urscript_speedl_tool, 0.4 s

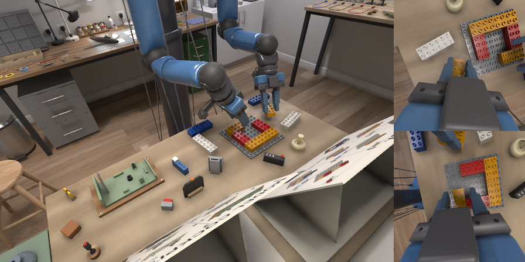R 110 467 587, 40 88 26, 55 -1 -83, 50. L 235 481 652, 6 87 -50, -99 0 -12, 30. Base. Camera 530, -5 66 75, 100 8 0

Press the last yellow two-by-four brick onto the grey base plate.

speedl(in_tool([-0.096, -0.002, -0.101, -0.25, -0.04, 0.49]), a=5) # right
rq_move(120) # right
speedl(in_tool([0.036, 0.053, -0.027, -0.32, -0.01, 0.53]), a=5) # left
rq_move(200) # left
set_base([0.000, 0.000, 0.000])
